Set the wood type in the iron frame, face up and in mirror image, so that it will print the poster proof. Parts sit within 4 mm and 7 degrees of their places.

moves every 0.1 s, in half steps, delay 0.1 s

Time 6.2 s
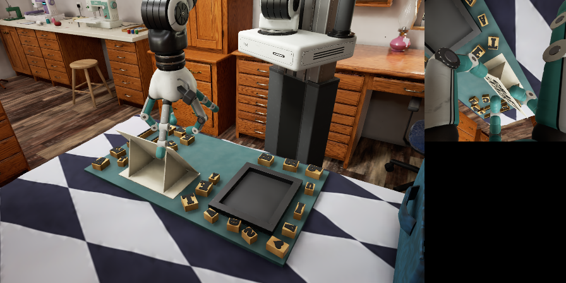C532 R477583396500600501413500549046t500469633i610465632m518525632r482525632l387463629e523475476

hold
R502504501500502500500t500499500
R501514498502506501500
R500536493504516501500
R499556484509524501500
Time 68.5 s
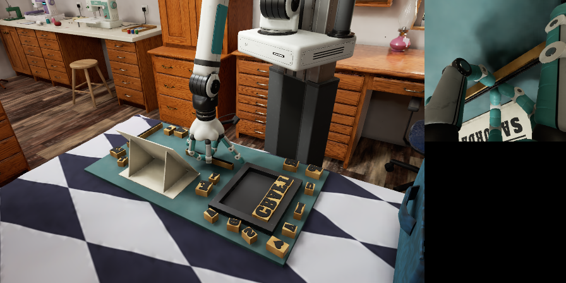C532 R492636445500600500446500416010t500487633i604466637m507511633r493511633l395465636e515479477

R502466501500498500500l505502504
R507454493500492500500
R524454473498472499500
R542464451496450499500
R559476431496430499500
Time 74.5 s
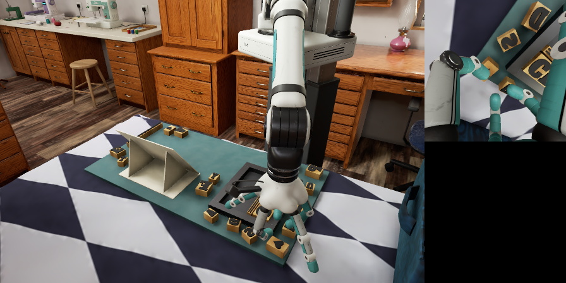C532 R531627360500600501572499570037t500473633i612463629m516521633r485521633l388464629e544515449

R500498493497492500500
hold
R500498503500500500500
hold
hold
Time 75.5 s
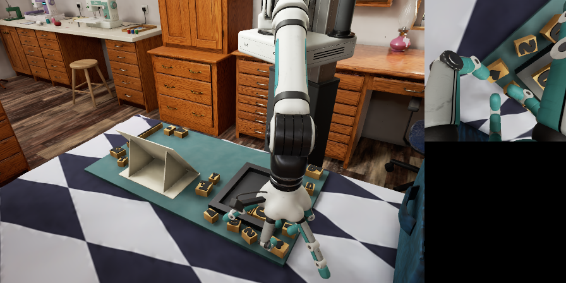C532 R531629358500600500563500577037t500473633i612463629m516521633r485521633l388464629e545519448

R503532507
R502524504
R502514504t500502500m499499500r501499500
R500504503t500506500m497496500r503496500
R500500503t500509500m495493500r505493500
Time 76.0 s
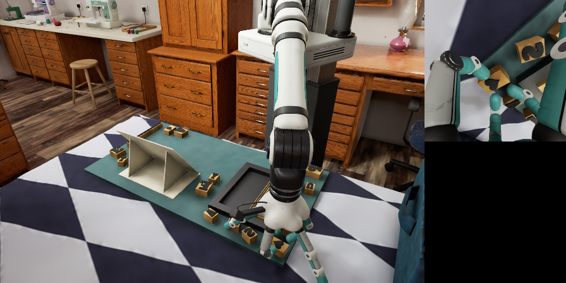C532 R532636358500600500563500577034t500475633i612463629m515520633r485520633l388464629e545524448

Rt500505500
Rm498498500r501498500
Rt500502497i499501501m499498497r501498497l501500501
Ri494502505l504501504
Rl506502505
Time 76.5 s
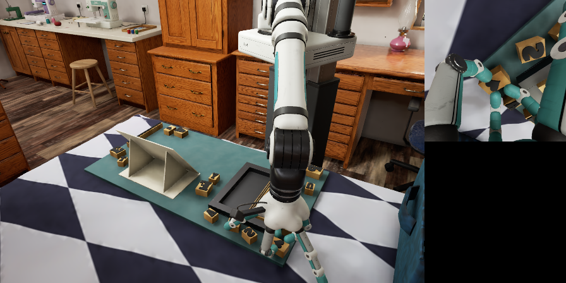C532 R532636358500600500563500577027t500479633i611464631m513518633r488518633l388464630e545524448

R500490503t500502499i494502505l506502505
R500480503i495502504r500498499l505502504
R501462506i495502504m500498499l506502505
R501452516i495502504l506502504
R501454543
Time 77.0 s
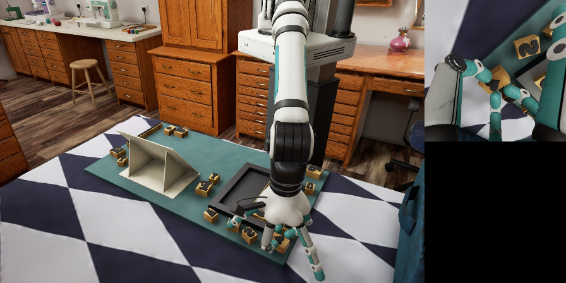C532 R532629359500600500563500577027t500479633i603467637m512518632r488518632l397467638e545517448

R503466571500496500500
R504476594500494500500i498500501l501500501
R506486605500494500500
R505492614500494500500
R504496621503494500500
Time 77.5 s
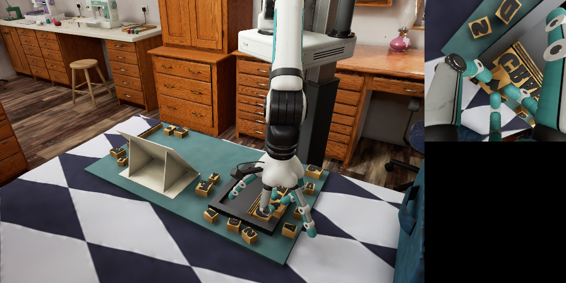C532 R533624380500600499560501580027t500479633i600467639m513518632r488518632l400467639e545495455

R505502624503494500500
R505506624502494501500
R504508618502492501500
R505510610
R504508581501496498500
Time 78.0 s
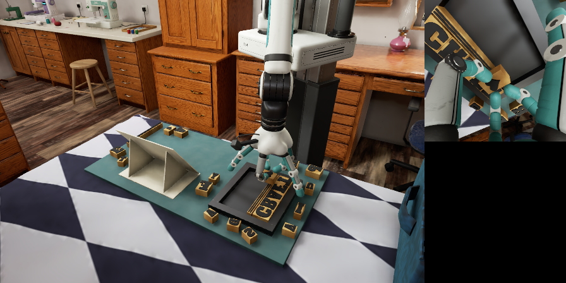C532 R534626411499600500555501583027t500479633i600467639m513518632r488518632l400467640e545478465

R502504548
R500500520500498500500
R501500508t500503498m501498500r499498500
R500498503
hold
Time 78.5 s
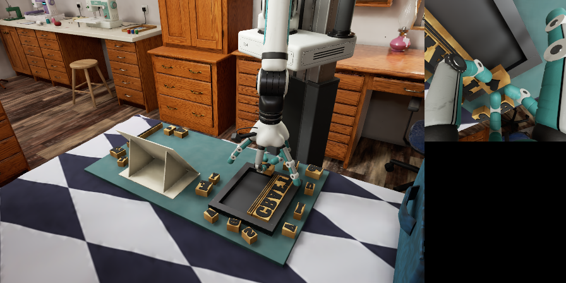C532 R534627420500600500554500584027t500479633i600467639m513518632r487518632l400467640e544474468

hold
R500502503
R502508501498502499500
R500518500497502498500
R499530502
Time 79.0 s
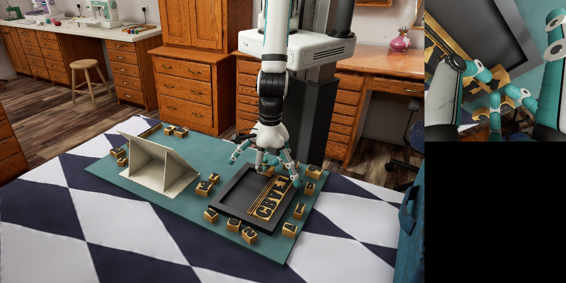C532 R534629420501600499555501584027t500479633i600467639m513517633r487518633l400467640e543476467

R502530504
R506520502
R509510501t500501499m500499499r500499499
R508504503t500499500m500501500r500501500
R506500502
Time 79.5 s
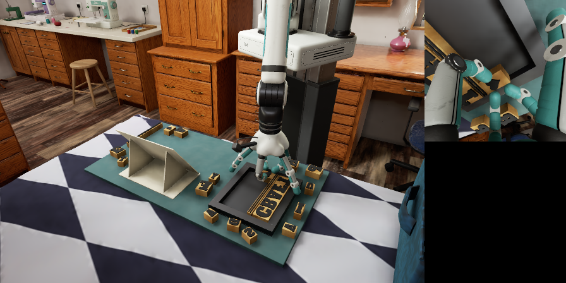C532 R536635420501600498555501584027t500479633i600467639m513517633r487517633l400467640e543479464

Rt500499500m501501500r499501500
Rt500498500m501501500r499501500
R500498503t500497500m502502500r498502500
Ri504499498l496499497
Ri508497494l492498494
Ri509497493m500501500r500501500l490497492
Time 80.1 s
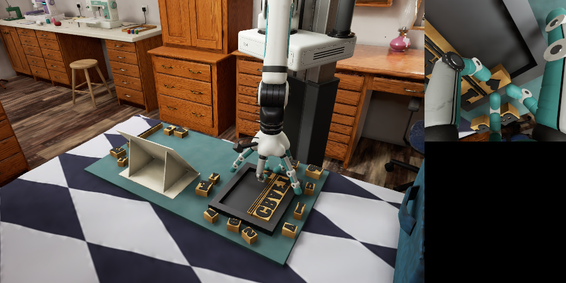C532 R536635420501600498555501584034t500475633i602467638m515520633r485520633l399467639e544480464

R500494503t500496500i508498493m502503500r498503500l491497493
R500486503t500494500i506498495m503505500r497505500l494498495
R504474505
R509462509i502499498l499499498
R530460524500494500500
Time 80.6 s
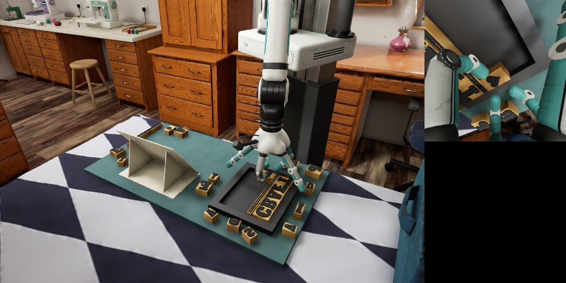C532 R536632420501600498555501584043t500470633i612463630m517524633r483524633l388464630e544478465

R556466542502486501500l499500499
R575482556502482501500i503499497
R583496562502482501500
R564506551502486501500
R538506532502492501500
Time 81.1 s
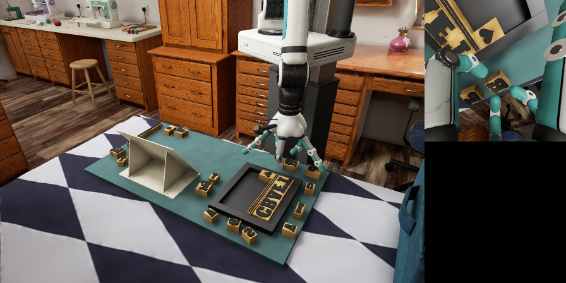C532 R553626432500600499543501590046t500469633i611464630m518525633r482525633l387464629e556469471

R517504514501496498500i502500498
hold
R499498502
hold
hold
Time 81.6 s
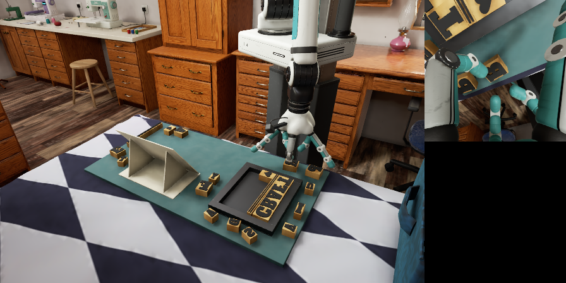C532 R556627435500600500541500591046t500469633i611464631m518525633r482525633l387464629e557469471

R500504503i503499497
R502510501
R502522501500502500500
R502536501500504500500i502499498
R500536503
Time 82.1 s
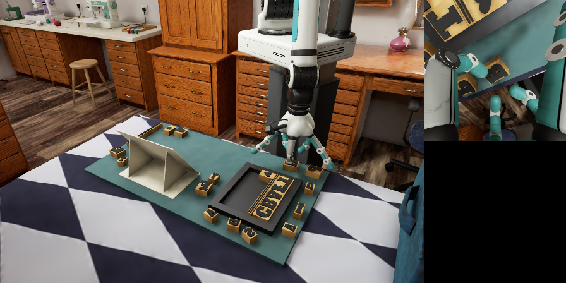C532 R557630435500600500542500591046t500469633i612464630m518525633r482525633l387464629e557471469

R500524503t500499500i501500499m499499500r501499500
R500512503t500503500m497497500r503496500
Rt500506500m495494500r505494500
R499500502t500510500m497496500r503496500
Rt500506500m497495500r503496500
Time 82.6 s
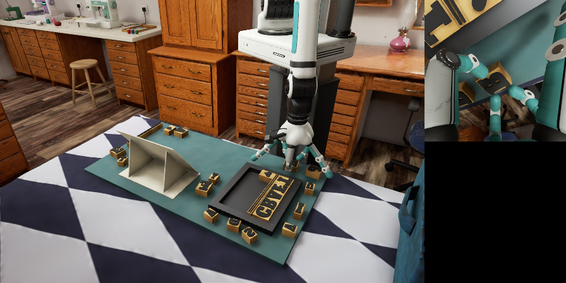C532 R557636435500600500543500590039t500471633i611464631m516523633r484522633l387464629e557476465

Rt500501499m500498499r501498499
Rt500502497i499500500m499496497r502496497l504501503
Ri497500502l506502505
R500494503i497501503r501497498l506502505
R500486503t500503499i498500501m499498499l505501504
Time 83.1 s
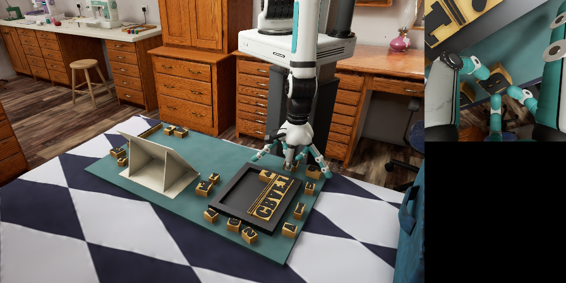C532 R557636435500600500543500590036t500473633i608465634m515521633r486521633l390465632e557476465

R499472502499502502500l505501504
R499456502499506502500l505501504
R495454497500522500500i502500498l505502504
R489462492500542500500
R480474486500564500500
